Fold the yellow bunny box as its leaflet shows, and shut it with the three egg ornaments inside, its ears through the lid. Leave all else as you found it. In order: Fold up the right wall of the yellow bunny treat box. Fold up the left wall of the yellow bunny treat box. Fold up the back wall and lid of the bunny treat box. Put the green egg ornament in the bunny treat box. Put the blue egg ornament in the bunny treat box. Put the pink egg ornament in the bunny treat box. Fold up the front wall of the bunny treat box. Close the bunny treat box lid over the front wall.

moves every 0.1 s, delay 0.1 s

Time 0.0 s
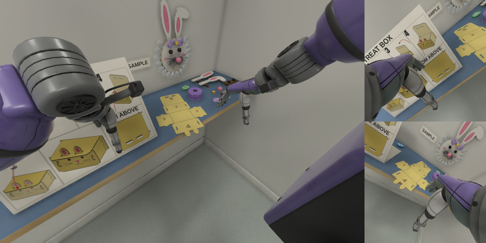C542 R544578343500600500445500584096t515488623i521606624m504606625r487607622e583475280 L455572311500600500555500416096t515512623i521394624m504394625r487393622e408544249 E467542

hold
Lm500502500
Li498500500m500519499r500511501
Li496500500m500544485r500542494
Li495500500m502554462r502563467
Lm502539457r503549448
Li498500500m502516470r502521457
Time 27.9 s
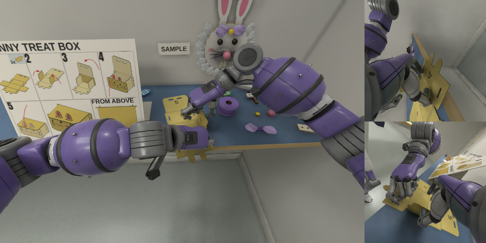C548 R516591327489599499403490478029t516516607i516578607m506543574r490540566e590562283 L513603314504579561400504501030t514485607i516423608m506456574r490460566e414572278 E501549

R524501506500504500500 L523506507500505499500
R523500506500504500500 L522506506500504499500
R519500505500503500500 L519507505499504499500t506500500
R512501504500502500500 L512507504
R504501502
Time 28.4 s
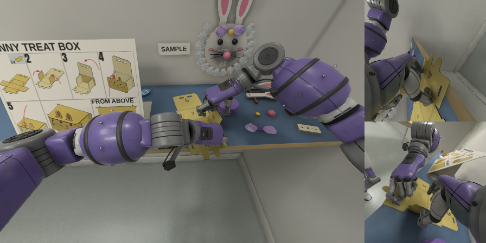C548 R528591330489599501402489485029t516516607i516578607m506543574r490540566e597561278 L524603317509580560400504509030t516484607i516423608m506456575r490460566e423572284 E501549

Lt505501500
hold
hold
R497500500500493499500 L501507500500500501500
R492500499500487498500 L501507500500500503500
R487501500499490500500 L501507501500500503500
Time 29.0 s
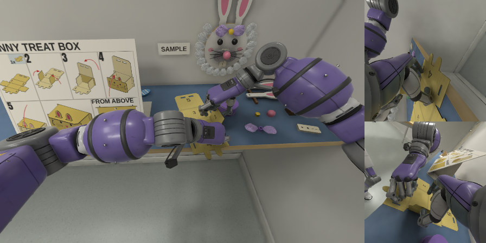C548 R528591330490600500403490479029t516516607i516578607m506543574r490540566e594561280 L525603318508579560400503510030t517484607i516423608m506456575r490460566e424571285 E501549

R483501501499496503500
R481504501499499504500e491503505 Lt504501500
R480506500499500505500
R482510500500500505500
R486514500500500505500
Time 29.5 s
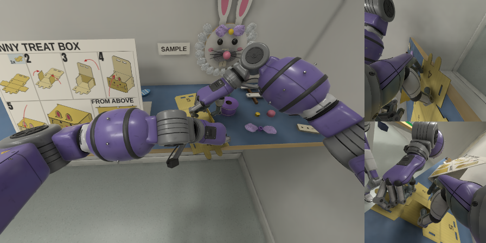C548 R519592330485599498405485473029t516516607i516578607m506543574r490540566e590562283 L525603318506580560400500510030t517484607i516423608m506456575r490460566e425571286 E501549

R490516501500500504500 Lt503501500
R493516501500501503500
R495514501
R497512500500500501500t501500500
R498510500
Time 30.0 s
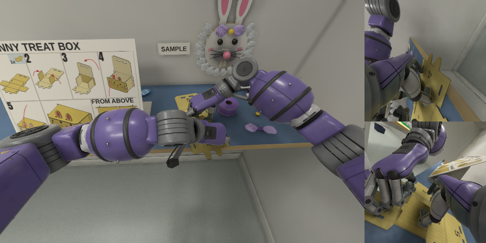C548 R513599330480598498406480474029t516516607i516578607m506543574r490540566e587567282 L525604318506580560400500510030t517484607i516423608m506456574r490460566e425571286 E501549

R499508500
R500505500
Lt503501500
hold
Rt500499500 L500506501t502501500
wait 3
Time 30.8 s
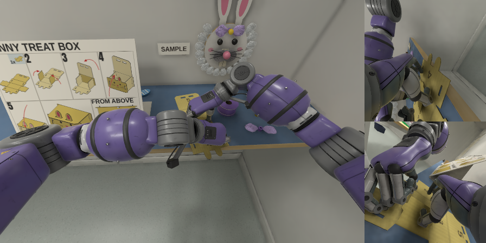C548 R513602330479598498406480474029t516516607i516578607m506543574r490540566e586569282 L525604318506580560400500510030t516484607i516422607m506456574r490460566e425571286 E501549

Li500499499
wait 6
Rt500499501
Rt500498501
hold
hold
R500503501
R502498501
R504492502499500500500
R506485503500500496500
R507482503501500492500t500501499
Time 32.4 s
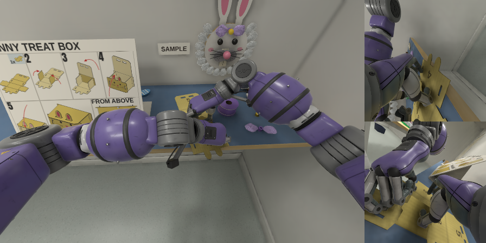C548 R514599330480598498406480474031t516515608i516578607m506543574r490540566e587568282 L525604317506580560400500510030t516484607i516422607m506456575r490460566e425571285 E501549

R510482503501500491500
R513485504500500491500
R516489505500500490500
R517494506501500491500
R518498506501500494500e505489501
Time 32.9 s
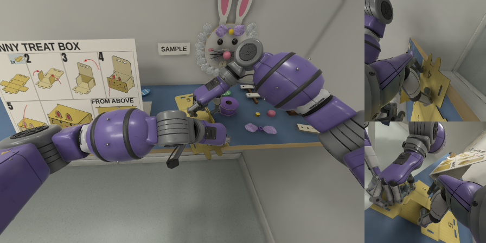C548 R521592332497600499404497474029t516516607i516578607m506543574r490540566e588560285 L525604317506580560400500510030t516484607i516422607m506456574r490460566e425571285 E501549

R519500506
R520500506
R520501506
R520501506
R519501505
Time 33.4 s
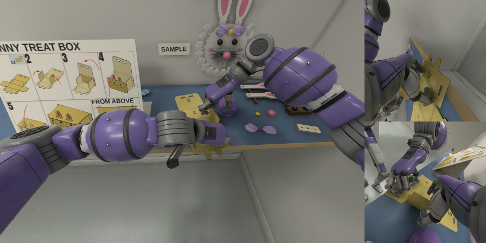C548 R531592335500600500404500474029t516516607i516578607m506543574r490540566e591557284 L525604318506580560400500510030t516484607i516422607m506456574r490460566e425571285 E501549

R513501504
R506501503
R502500502
R501499501
R500497500 L500503501
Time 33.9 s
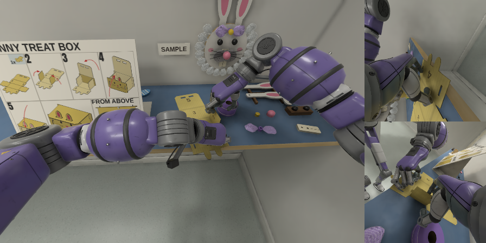C548 R535592336500600500404500474029t516516607i516578607m506543574r490540566e592557283 L525604318506580560400500510030t516484607i516422607m506456575r490460566e425571285 E501549

R499493500 L500499501
R498488500 L500492501
R498484500 L500486501
R499488499 L500489500t499500500
Lt498499500e499495503
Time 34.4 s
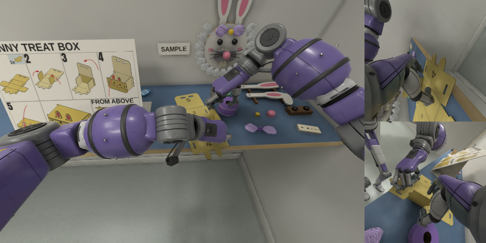C548 R535586336500600500404500474029t516516607i516578607m506543574r490540566e592555284 L525600318506580560400501510031t518485607i516422607m506456574r490460566e425570286 E501549

R500500500
hold
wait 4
R500500499
hold
R500500500
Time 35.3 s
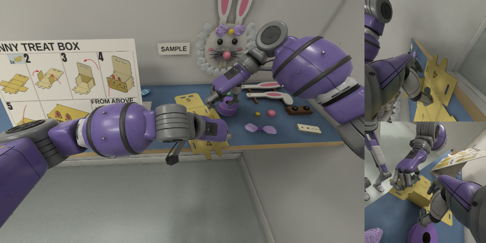C549 R535585335500600500404500474029t516516607i516578607m506543574r490540566e592554284 L525600318506580560400501510030t516484607i516422607m506456575r490460566e425568287 E501549

hold
R495499505498500500500 L492498499495496499500t500493499i500505500
R486498512495500498500 L477494496487490498500t501487499i501511500
R477498518493500497500 L464491495480486497500i501511501
R473498521492500497500 L458490494477484497500t501493500i501510501
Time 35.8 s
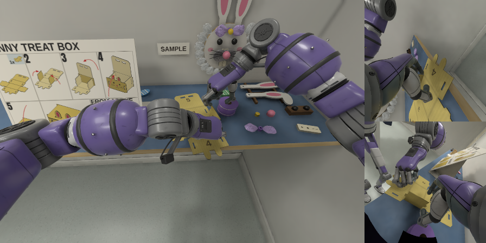C548 R531585338502600495404501474029t516516607i516578607m506543574r490540566e588553287 L518598316503586550400503500017t517475606i517429607m506456574r490460566e421567286 E501549

R473502518494500497500 L458491495476483497500i500505500
R472508512496500498500 L460494498477484497500t500501500i500501499
R474515507 L466498507481488497500t500504499i501504498m500500499r500500499
R477520503500500499500e482503504 L473503517485493496500t500502500i500501500m499500500
R485525501 L479506522488497496500m499500500
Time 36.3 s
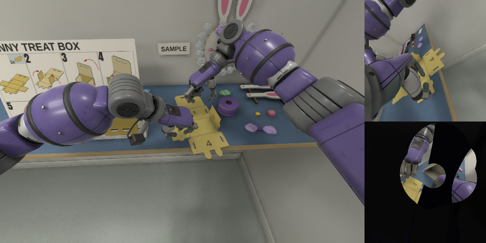C548 R517589345505599487404501473029t516516607i516578607m506543574r490540566e568550296 L498596315500599514404504473011t517473606i518437607m506456574r490460566e407562279 E501549

R493527500 L482508523490498496500t500494499i500503499m500500499r500500499
R499523500 L487506518493499497500t500498500i500500501m501500500r500500501
R500511500 Lt500498500i500501500r500500501
R500503500 L499500502i500498501m500500501
L500500500
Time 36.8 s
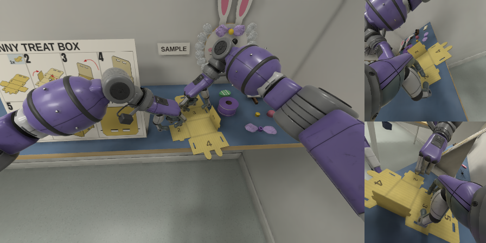C549 R514599345506599487404502473029t516516607i516578607m506543574r490540566e565554296 L492598322506600502405506470008t517470606i518438608m507457574r490460566e404562277 E501549

hold
R500503500 L500504500
R500510500 L500511500500499501500
R500515500 L500515500
R500513501 L500513500
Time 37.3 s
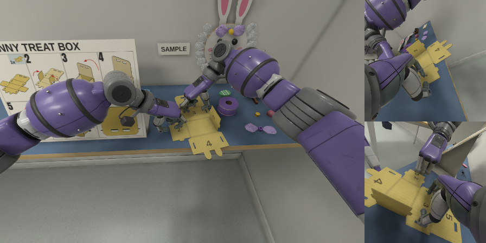C548 R514601345506599487404502473029t516516607i516578607m506543574r490540566e564555296 L492601323504600502405505470008t517469606i518436608m506457574r490460566e404562277 E501549

R500510500 L500509500
R500508500 L500507500
R500505500 L500505500
hold
hold
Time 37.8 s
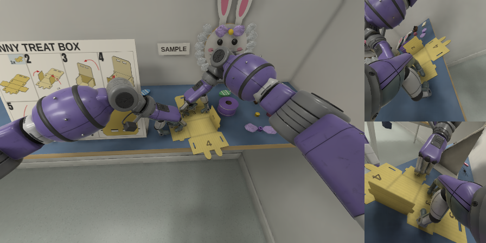C548 R514605345506599487404502474029t516516607i516578607m506543574r490540566e563556295 L492605323505600502405505469008t517469606i518437607m506457574r490460566e405564276 E501549

R500504500i500500501 L501502501
R500505500 L503502501
Rt499499500 L504501501i499499501
L505501502
Ri500501501 L506501502
L505501502
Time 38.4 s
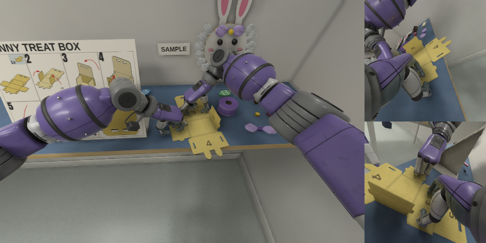C548 R514605345506599488404502474029t517516607i516577607m506543574r490540566e563557295 L494605323504600502405505469008t518470607i518438607m506457574r490460566e406565277 E501549

Rt498500500i499502501 L504500502i499498501
L503498502
L503497502e500495503
L503494502
L503492502t498497498i500501500
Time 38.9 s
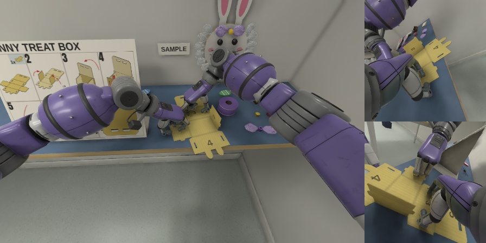C548 R514605346506599488404502474029t515516607i516577607m506543574r490540566e563556295 L495604323504600502405505469011t519471608i517436608m506457574r490460566e407563278 E501549

L504490502
Ri499503501 L505488502t498496497
L507486503
Rt500500501 L510485504t498495497
L513485505t498494497
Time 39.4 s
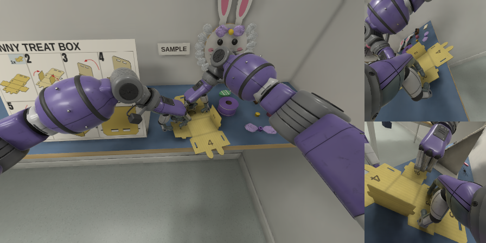C548 R514605346506599488404502474030t515516607i516577607m506543574r490540566e564556296 L496599324504600502405505469011t518472607i518436608m506457574r490460566e408562280 E501549

Rt501500500 L516486506
L517489506500500499500
Ri499502502 L519492507502500496500t498495498
Rt502500500 L520495507504500493500
L521499506505500491500t499497501
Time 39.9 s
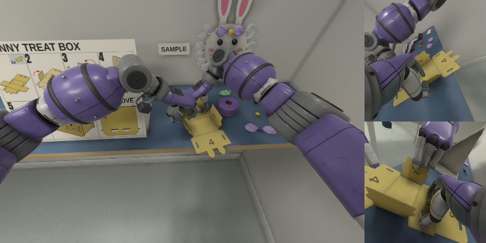C548 R514605346506599488404502473029t515516607i516578607m506543574r490540566e563556296 L504591326508600504405509470005t517467602i518436608m506457574r490460566e413560285 E501549

L521502504506500491500t499500503
L521506502506499490500t500503504
Ri499503501 L520509500506499490500t501505506
L518513499507499490500t501506506
L515514499507499491500t501504504
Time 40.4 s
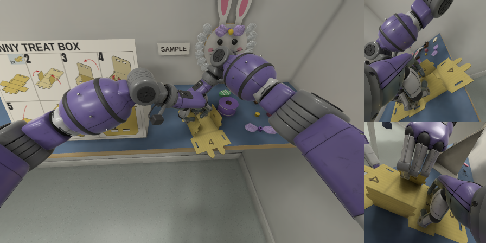C548 R514605345505599487404502473029t516516607i516578607m506543574r490540566e563556295 L515593328524596515409528471006t516467606i518436608m506457574r490460566e416566283 E501549

L510515499505499492500t501503502
L508516500503500494500t501502501
L505514501502500497500t501501500
Ri499503502 L503513501t501501500i500501499
Rt502499501 L502510501t501501499
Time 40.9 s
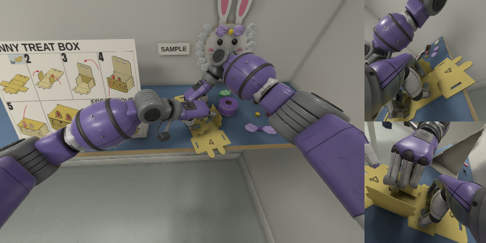C548 R514605346505599487404502473029t516516607i516578607m506543574r490540566e563556295 L520601328533592522412539472009t517471608i518436608m506457574r490460566e417575279 E501549

L501507501
Lt501500499
Rt501499500
hold
Lt501500500
hold
hold
hold
Ri499504501
hold
Lt500499500
Ri499504502
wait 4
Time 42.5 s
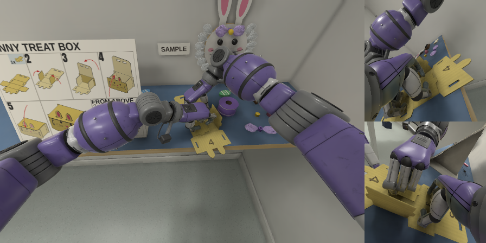C548 R514605346505599487404502473029t516516607i516578607m506543574r490540566e563556296 L521602328533592522412538472009t517470606i518436608m506457574r490460566e418575279 E501549

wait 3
L501502501t501499500
Rt500499501 L502498502500497499500
L503492503499495500500
L501485502496497506500
Rt500499500 L497480501492500512500e508475522
L492480500490501515500t499500500
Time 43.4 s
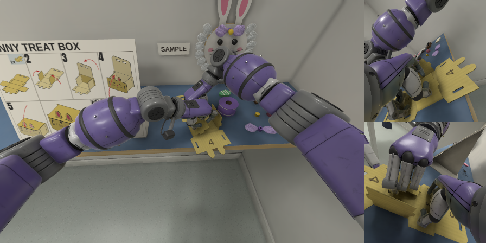C548 R514605346505599487404502473029t516516607i516578608m506543574r490540566e563556295 L521598328527594519411532467008t518469606i518436608m506457574r490460566e419575280 E501549

L488485498489501516500
L485489496489501516500
L484493496490500515500
L485496495494501509500
L487499496497502503500
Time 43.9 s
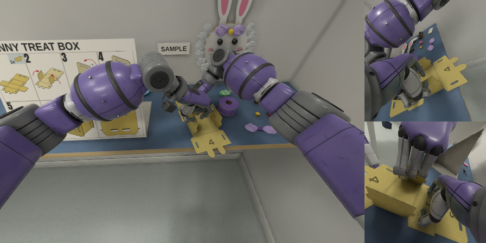C548 R514604345505599487404502473029t516516607i516578607m506543574r490540566e563556295 L513591326501600501406501465008t517469606i518436608m506457574r490460566e423561290 E501549

Ri499503502 L487501496499502501500
L488501497500502500500
L491500498500502500500
L494500499
hold
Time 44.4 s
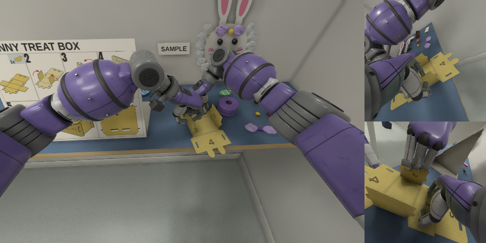C548 R514604345505599487404502473029t516516607i516578608m506543574r490540566e563556295 L507591324500600500405500468008t517469606i518436608m506457574r490460566e418560288 E501549

L500500500
R501503500 L501497501
R501499500 L502493501
R501492499t500499500 L502488501
R500487499500500500500 L502484500
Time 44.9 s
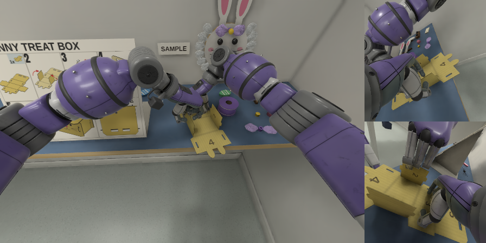C548 R514604345505599487404502473031t516515607i515580609m506543574r490540566e563556295 L507589323500600500405500468008t517469606i518436608m506457574r490460566e418559288 E501549

R500489500t500501500i500499499 L501488500
Ri501497498
hold
hold
L501498499502490498500
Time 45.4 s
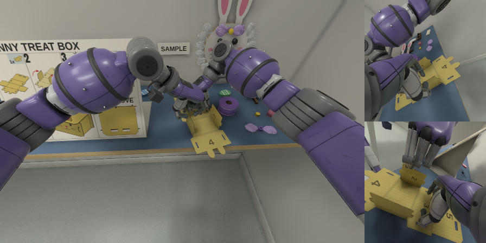C549 R514600345505599487404502474029t516516607i516578608m506543574r490540566e564555295 L507585324500600500405500468008t517469606i518436608m506457574r490460566e419557289 E501549

L503496498505480497500
L504494496506475497500
L505494496506473496500
R500500500 L506494496507472496500
L506494496507471496500
